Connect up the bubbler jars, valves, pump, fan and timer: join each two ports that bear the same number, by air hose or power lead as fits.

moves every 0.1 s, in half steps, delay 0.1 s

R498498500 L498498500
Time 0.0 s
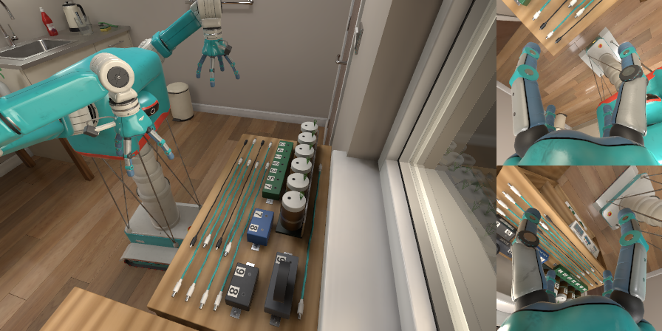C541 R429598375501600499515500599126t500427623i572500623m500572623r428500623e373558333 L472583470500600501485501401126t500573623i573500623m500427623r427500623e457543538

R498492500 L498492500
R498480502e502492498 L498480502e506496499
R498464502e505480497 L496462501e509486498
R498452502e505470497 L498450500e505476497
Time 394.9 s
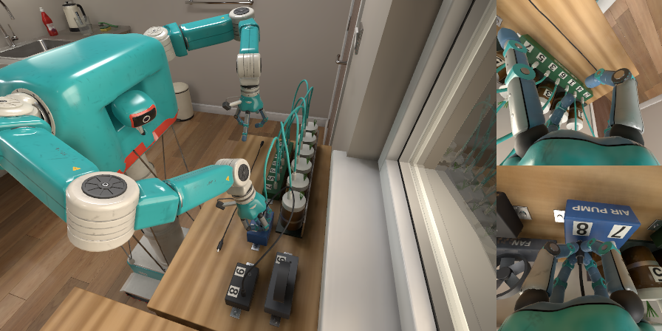C541 R507649353535593493578475557007t500490622i512500622m500510622r491500622e444572307 L501618436501600499404501526026t500520612i592500612m500480611r407500611e495550507

R496528499t501520487i470499477m504472479r525498483
R498520500t501520486i469499476m504472479r525498482
R498510500i471500479m500471478r528500478
R498502500
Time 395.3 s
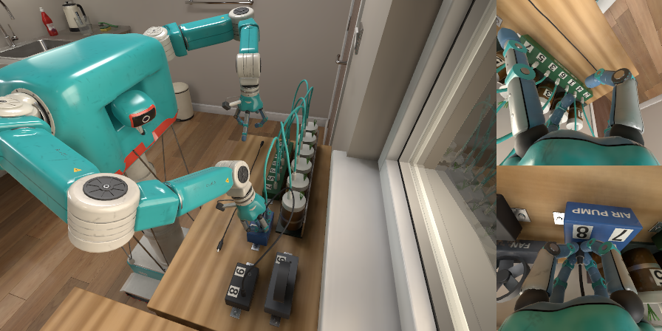C541 R507650353535593493578475557006t500490622i512500622m500510622r491500622e444573307 L501618436501600499404501526026t500520612i592500612m500480611r407500611e495550507

R498494500e502490500
R498494500
hold
hold
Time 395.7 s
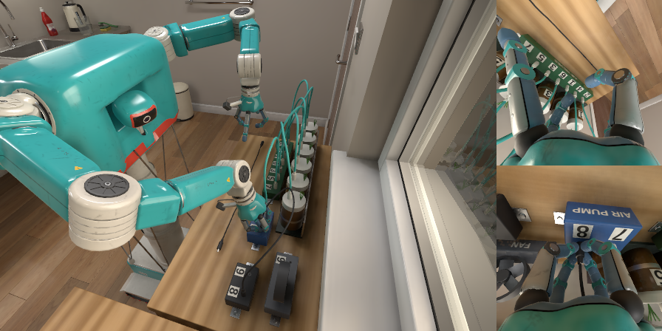C541 R507650353535594493578475557007t500490622i512500622m500510622r492500622e444572307 L501618436501600499404501526026t500520612i592500612m500480611r407500611e495550507

Rt500513492i481500488m500481488r518500488 L498510502t500495500m500505500
Rt500502499i496500499m500496499r503500499 L498526502
Rt500499500i501500500m500501500r499500500 L498550500t500497500m500503500
Rt500498500i502500500m500502500r498500500 L498568500t500498498i504500497m500504498r497500498
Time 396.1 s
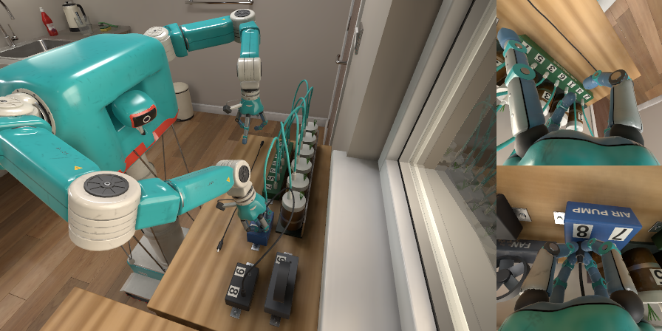C541 R507649353535593493578475557010t500488623i514500623m500511623r490500623e444572307 L501624436501600499404501526018t500516612i592500612m500484611r407500611e496554506

R496496501t500497499i503500499m500503499r497500499 L498582500t500498500i504500496m500502500r497500497
R493492503t500494499i505500499m500507499r492500499 L500588500t500498499i503500497m500504498r498500498e505544489
R485486503t500485500i514500500m500517499r484500500 L498584500t500496498i499500501m500507496r502500502e503544486
R478478505498500498500t500478501i521500501m500523500r477500501 L498572500t500500501i502500499m500499500r499500499
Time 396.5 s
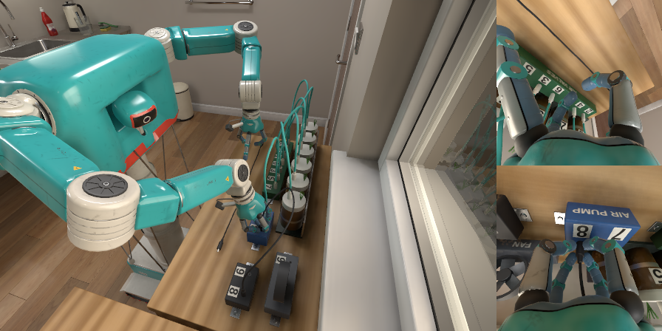C541 R505648353535594493578475557025t500480622i520500622m500519622r483500622e444571306 L501642436500600500404500526011t500513610i595500610m500488609r405500610e497564503

R468470507497500493500t500477501i524500501m500524501r475500501 L498560502t500501501m500497502
R457466511498500489500i516500500 L498548502
R443464518499500487500 L498532500r497500497
R432464528497500485500t500497500r495500500 L498518500r497500497
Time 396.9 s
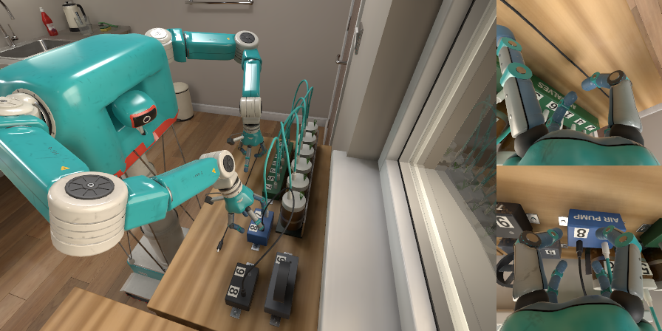C541 R497642355541591492576471558070t500458623i541500623m500541623r459500623e441568302 L501654436500600500404501526015t500514611i595500610m500486611r407500611e497571502

R423466540498502483500 L498508502i502500498
R417470551498502483500e506504508
R413474558498500483500e519512527
R414478563495500485500e530522542
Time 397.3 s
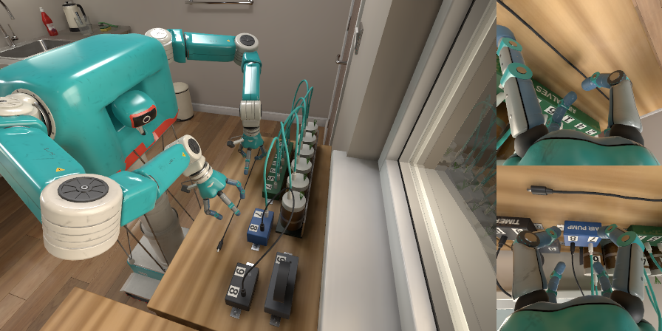C541 R480636365552585490572462558072t500457623i543500623m500542623r457500623e442568304 L501655436501600499404501526015t500514611i595500610m500486611r407500611e497572502

R422480556497502487500e530528548
R432482546498502489500e528526549
R449488534498500491500
R468492524497500493500
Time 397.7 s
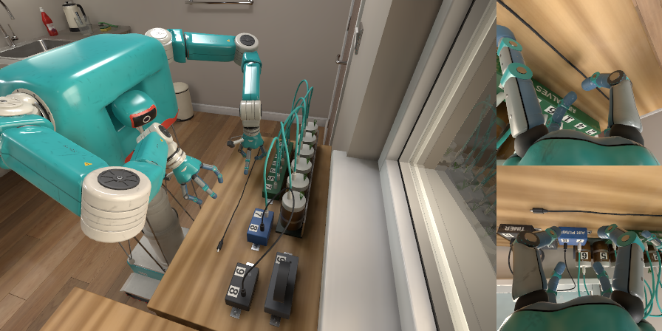C541 R466633375560579488569457558072t500457623i543500623m500543623r457500623e448574313 L501655436501600499404501526015t500514611i595500610m500486611r407500611e497572502

R485494513
R495496503500500500500
R498498500
hold
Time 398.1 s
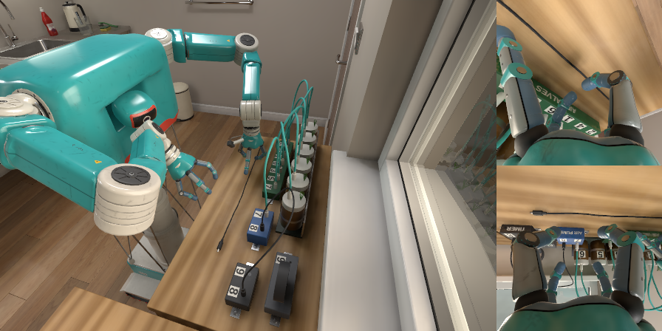C541 R464632377560579488569456558072t500457623i543500623m500543623r457500623e449575315 L501655436501600499404501526015t500514611i595500610m500486611r407500611e497572502

hold
hold
L498506500500498500500
L498516500500496500500
L498528500500492500500
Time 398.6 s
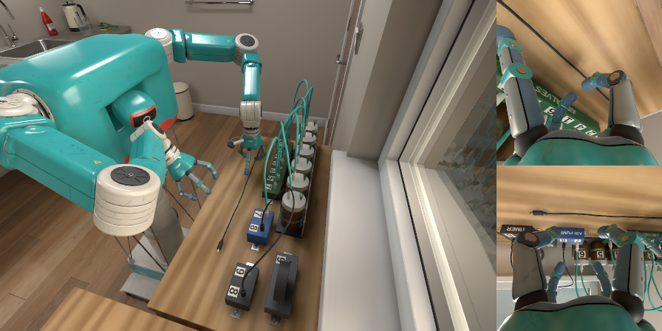C541 R464632377560579488569456558072t500457623i543500623m500543623r457500623e449575315 L501657436501600500403501525015t500514611i595500610m500486611r407500611e497573501

L498534500500490500500
L496536499500492500500
L498532500500492500500
L498528500
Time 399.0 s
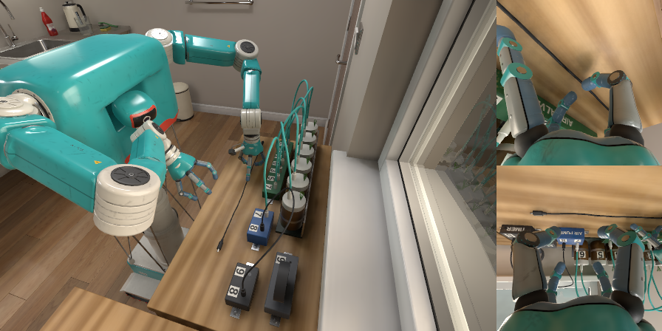C541 R464632377560579488569456558072t500457623i543500623m500543623r457500623e449575315 L501665436500600500402500519015t500514611i595500610m500486611r407500611e496578500

L498520500
L498512500
L498508500
hold
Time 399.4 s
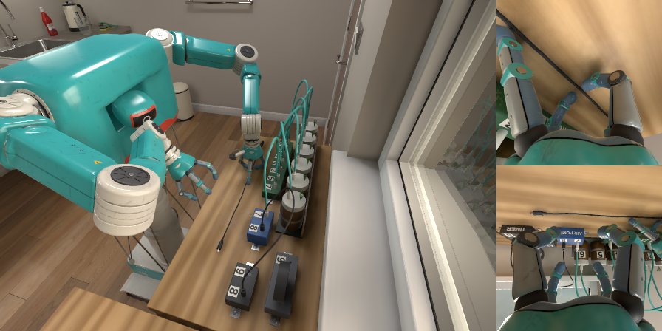C541 R464632377560579488569456558072t500457623i543500623m500543623r457500623e449575315 L501668435500600500402500518014t500514610i595500610m500486610r407500611e495581499

Lt500501501r498500498
L498504502500500500500
Lt500501502m500499502r497500498
Lt500497501m500503501r496500497
Lm500504501
Lt500496501i501500499r499500499
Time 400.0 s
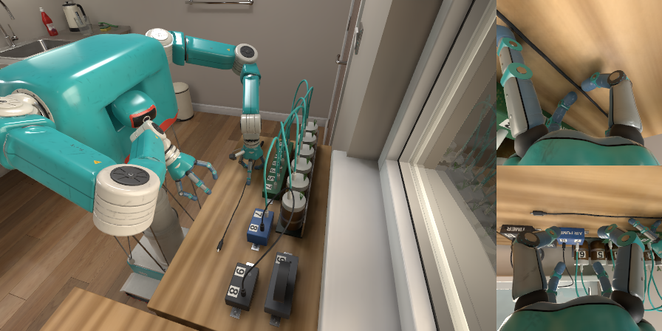C541 R464632377560579488569456558072t500457623i543500623m500543623r457500623e449575315 L501668435501600500402501518011t500512610i595500610m500487610r404500609e495581499

Lt500496501m500504501
Lm500504501
Lt500497501m500504501
Lt500496501m500504501
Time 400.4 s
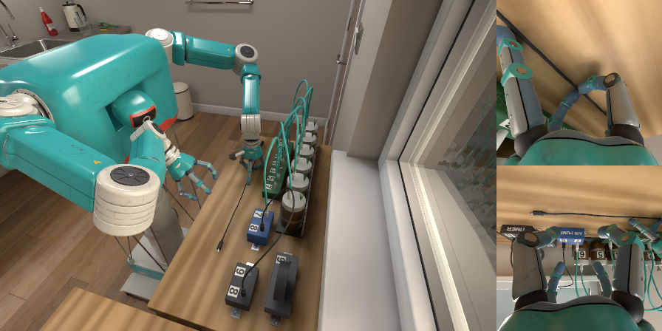C541 R464632377560579488569456558072t500457623i543500623m500543623r457500623e449575315 L501668435501600499402501518001t500507610i595500610m500493610r405500610e495581499

Lm500504501
Lm500502501
L500506502t500498498m500504497r499500499
Lt500495496i499500501m500509494r501500501
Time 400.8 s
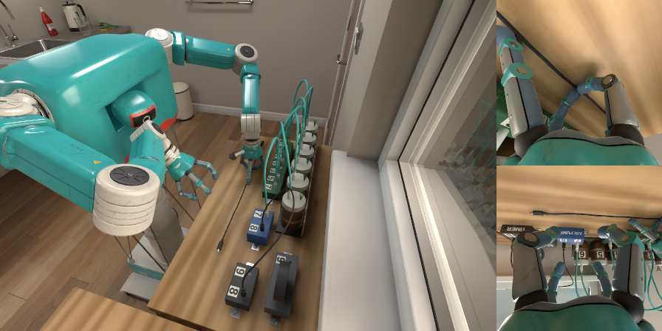C541 R464632377560579488569456558072t500457623i543500623m500543623r457500623e449575315 L501668435501600499402501518000t500506611i594500610m500493611r405500610e495581499

Lt500493494i496500503m500512491r504500504
Li494500505m500511492r506500505
Lr506500505
hold
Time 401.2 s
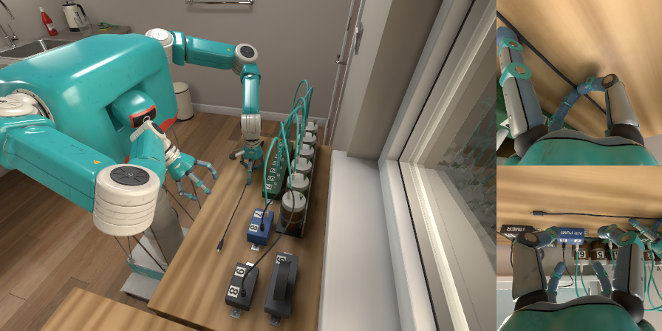C541 R464632377560579488569456558072t500457623i543500623m500543623r457500623e449575315 L501668435501600499402501518000t500506611i593500612m500494611r408500612e495581499

L498502502i493500505r507500505
L498500502i493500505
L498492502
L497482503i495500504e504482501
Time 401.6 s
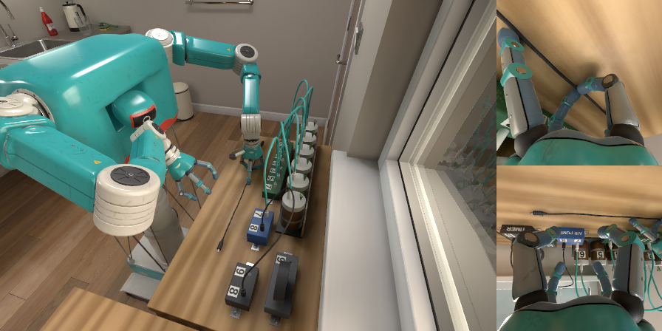C541 R464632377560579488569456558072t500457623i543500623m500543623r457500623e449575315 L501667435500600500402501518000t500506611i590500614m500494611r411500614e495580499

L500472502i494500504r506500504e503480503
L500466500i494500504r506500503e503480503
L498468502i496500502r505500503
L498476502i496500502r505500503
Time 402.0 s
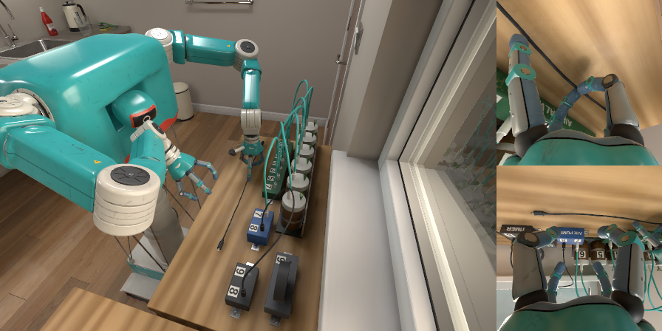C541 R464632377560579488569456558072t500457623i543500623m500543623r457500623e449575315 L501661436500600500402500518000t500506611i583500618m500494611r418500619e496576500

L498486500i497500502r505500502
Li496500502r503500501
L500496500r502500501
Li498500501r502500501
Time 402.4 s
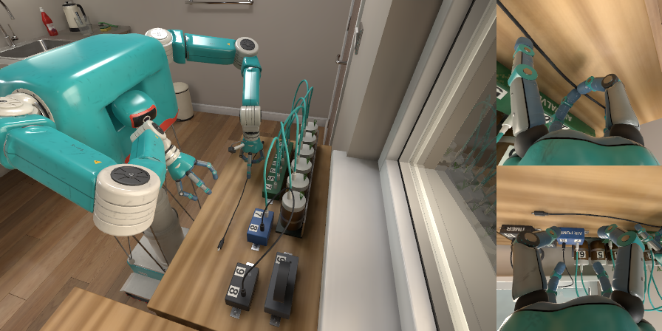C541 R464632377560579488569456558072t500457623i543500623m500543623r457500623e449575315 L501660436500600500402500518000t500506611i579500621m500494611r422500621e496575500

Li498500501
hold
hold
L500498500
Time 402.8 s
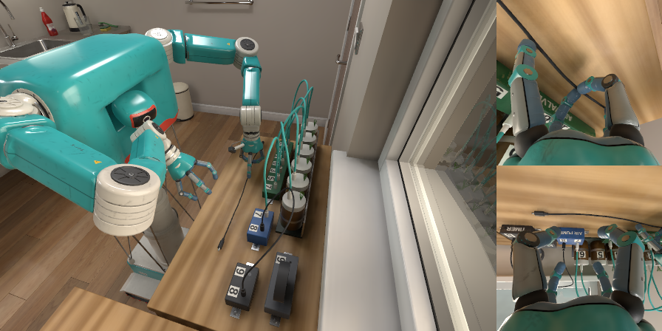C541 R464632377560579488569456558072t500457623i543500623m500543623r457500623e449575315 L501660436500600500402500518000t500506611i577500621m500494611r424500622e496575500

hold
Li499500500
hold
Li499500500
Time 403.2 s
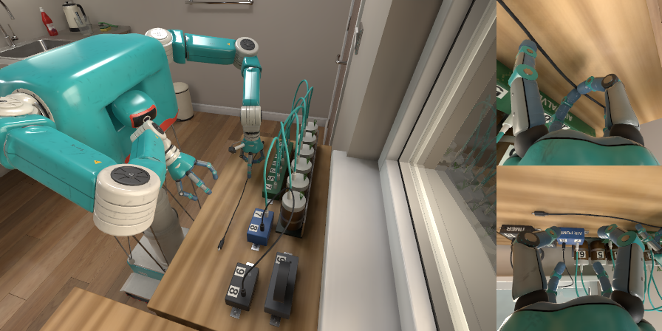C541 R464632377560579488569456558072t500457623i543500623m500543623r457500623e449575315 L501660435500600500402500518000t500506611i576500622m500494611r424500622e496575500

Li499500500
L500494502
L500486502
L498476502
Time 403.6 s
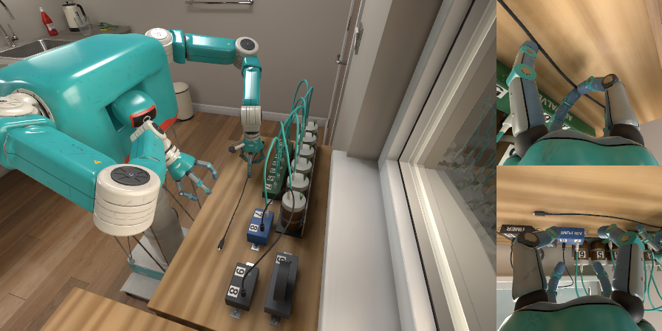C541 R464632377560579488569456558072t500457623i543500623m500543623r457500623e449575315 L501659436500600500402500518000t500506611i575500622m500494611r424500622e496574501

L498466500
L498456500
L498444502
L498434502
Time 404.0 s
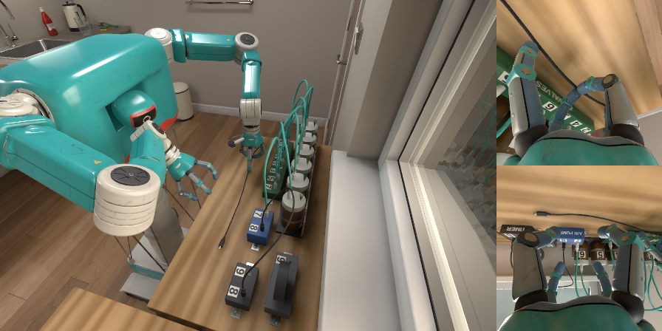C541 R464632377560579488569456558072t500457623i543500623m500543623r457500623e449575315 L501650436500600500402501518000t500506611i575500622m500494611r424500622e497569502

L498424502
L498412500e500446510
L498402500e500438508
L498394500
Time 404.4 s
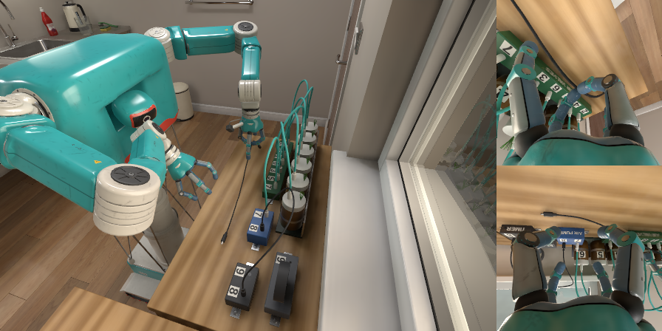C541 R464632377560579488569456558072t500457623i543500623m500543623r457500623e449575315 L501632436501600499402501518000t500506611i575500622m500494611r424500622e497558505

L498390502
L497388497
L496392491
L493398484500498500500
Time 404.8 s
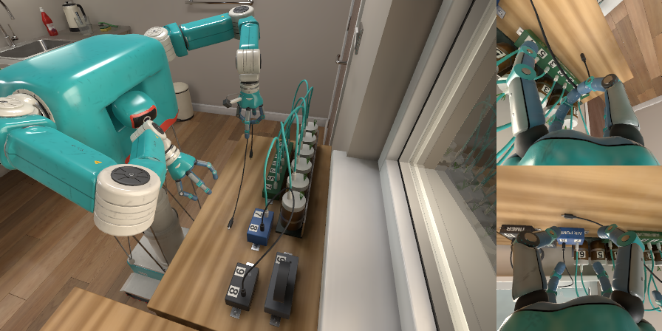C541 R464632377560579488569456558072t500457623i543500623m500543623r457500623e449575315 L501609435501600499402501518000t500506611i575500622m500494611r424500622e495546506

L491402475500496500500
L487406466500496500500e497452469
L485410458500494500500e497452458
L483416449500494500500e497456448
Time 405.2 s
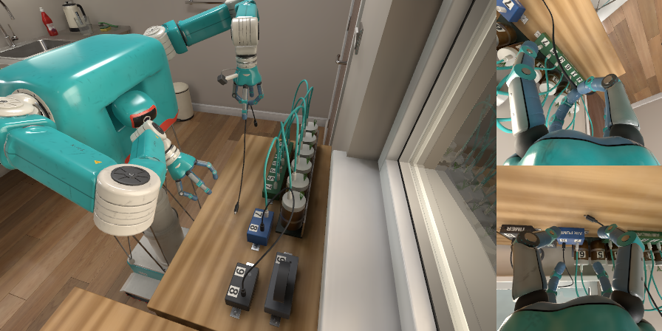C541 R464632377560579488569456558072t500457623i543500623m500543623r457500623e449575315 L498589428501600499401501514000t500506611i575500622m500494611r424500622e494536500

L481420440500492500500e497462440
L479424432498492502500e495464431
L474430424498492502500e490462424
L473434420498490500500
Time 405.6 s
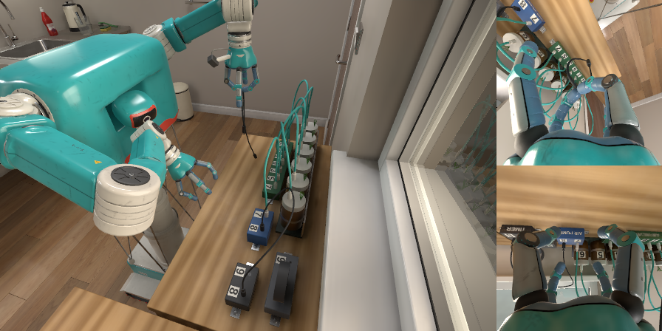C541 R464632377560579488569456558072t500457623i543500623m500543623r457500623e449575316 L494573413500600498400500509000t500506611i575500622m500494611r424500622e493528486

L473436418498490500500
L474440422498490500500
L477446431498492500500
L479452440498492500500
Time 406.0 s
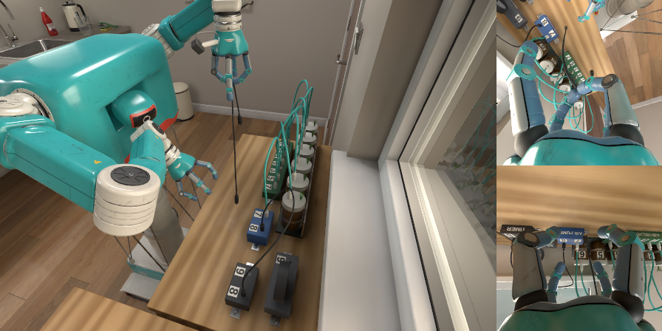C541 R464632377560579488569456558072t500457623i543500623m500543623r457500623e449575316 L489560397500600497400500502000t500506611i575500622m500494611r424500622e488521469

L481458447498494500500
L485466456498496500500
L488472464500496500500
L490476473500496500500
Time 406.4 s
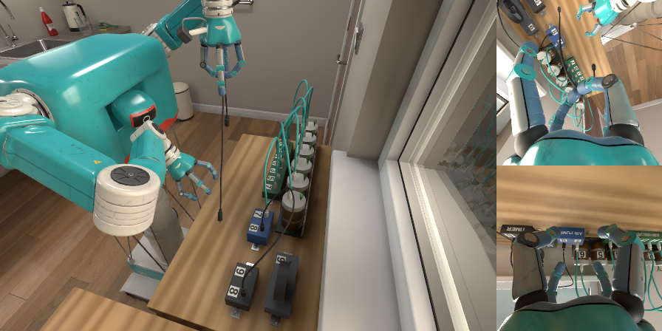C541 R464632377560579488569456558072t500457623i543500623m500543623r457500623e449575316 L486553387499600497400499497000t500506611i575500622m500494611r424500622e483518458

L492482482
L494488490
hold
L498498500
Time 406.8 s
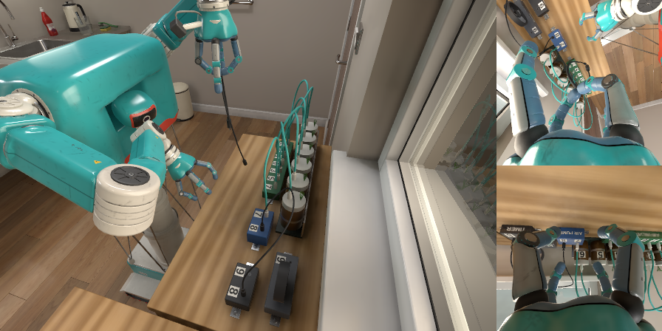C541 R464632377560579488569456558072t500457623i543500623m500543623r457500623e449575316 L485551384500600496400499497000t500506611i575500622m500494611r424500622e481517455

hold
hold
hold
hold
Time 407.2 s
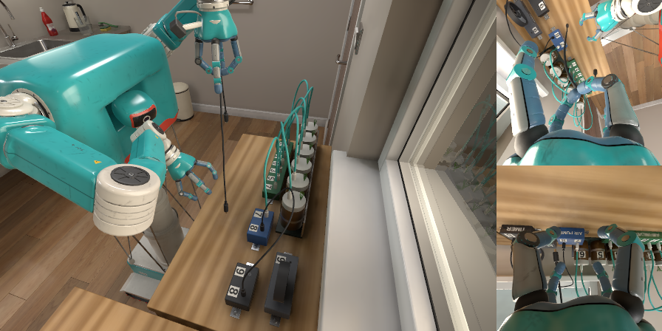C541 R464632377560579488569456558072t500457623i543500623m500543623r457500623e449575315 L485551384500600496400499497000t500506611i575500622m500494611r424500622e481517455

hold
hold
hold
hold
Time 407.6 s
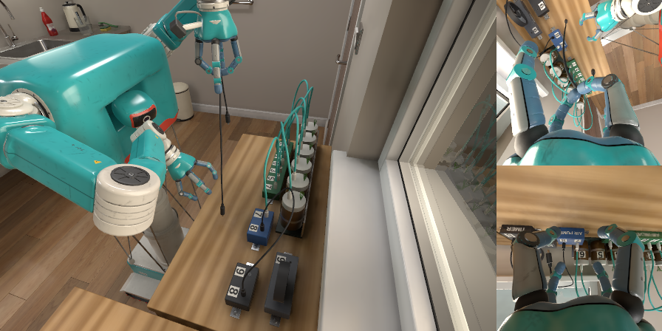C541 R464632377560579488569456558072t500457623i543500623m500543623r457500623e449575315 L485551384500600496400499497000t500506611i575500622m500494611r424500622e481517455

hold
hold
hold
hold
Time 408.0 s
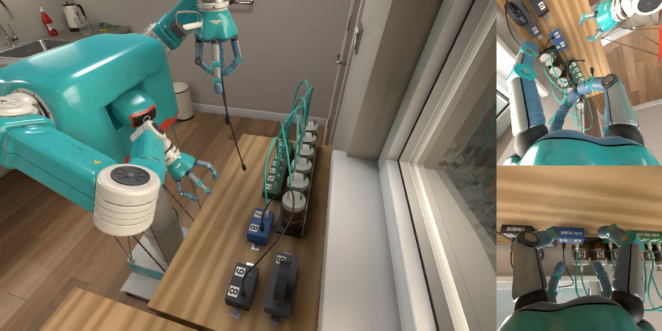C541 R464632377560579488569456558072t500457623i543500623m500543623r457500623e449575315 L485551384500600496400499497000t500506611i575500622m500494611r424500622e481517455

hold
hold
hold
hold
